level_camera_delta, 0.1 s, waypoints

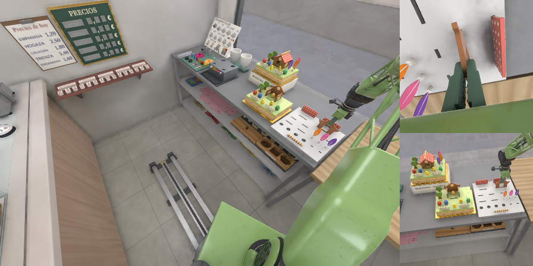R 816 703 616, 0 100 0, 82 0 57, 6. Camera 760, 0 79 62, 100 0 0

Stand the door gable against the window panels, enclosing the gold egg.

R500470500500502500498
